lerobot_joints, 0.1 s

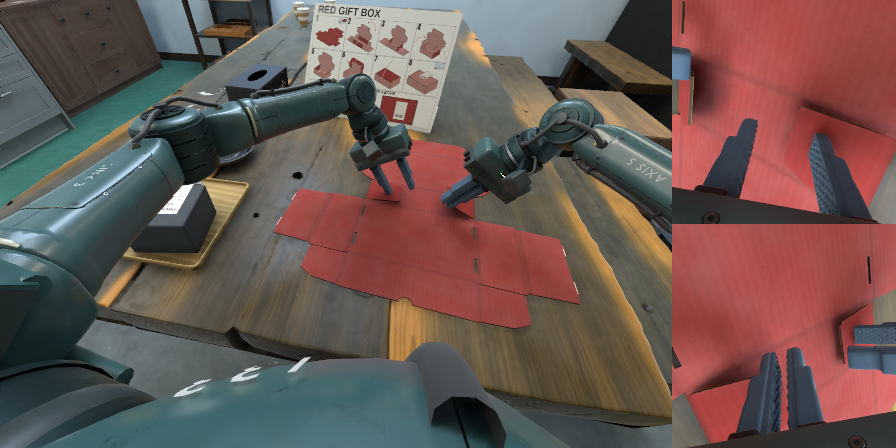R joints 77 28 -75 71 -78 73 -144, 566 -60 49, 0 56 -83, -3 83 56, 7. L joints 82 21 -84 58 108 -70 33, 595 44 35, 0 -52 -85, -1 85 -52, 41. Torso joints 247. Base. Head 18 47. Camera 104 25 415, 65 21 -73, 31 -95 0
{"right_j1.pos": 76.8, "right_j2.pos": 27.8, "right_j3.pos": -74.6, "right_j4.pos": 70.6, "right_j5.pos": -77.7, "right_j6.pos": 72.9, "right_j7.pos": -143.9, "right_grip.pos": 6, "left_j1.pos": 81.8, "left_j2.pos": 20.6, "left_j3.pos": -83.9, "left_j4.pos": 58.4, "left_j5.pos": 107.7, "left_j6.pos": -70.2, "left_j7.pos": 33.3, "left_grip.pos": 38, "t1.pos": 247.2, "forward.pos": 0.0, "left.pos": 0.0, "turn_left.pos": 0.0, "pan.pos": 18.3, "tilt.pos": 46.7}

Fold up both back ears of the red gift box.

{"right_j1.pos": 73.9, "right_j2.pos": 30.7, "right_j3.pos": -74.3, "right_j4.pos": 76.5, "right_j5.pos": -77.9, "right_j6.pos": 69.8, "right_j7.pos": -142.1, "right_grip.pos": 0, "left_j1.pos": 81.5, "left_j2.pos": 20.4, "left_j3.pos": -84.0, "left_j4.pos": 58.1, "left_j5.pos": 107.7, "left_j6.pos": -70.0, "left_j7.pos": 33.0, "left_grip.pos": 38, "t1.pos": 247.1, "forward.pos": 0.1, "left.pos": 0.0, "turn_left.pos": 0.0, "pan.pos": 18.3, "tilt.pos": 46.7}
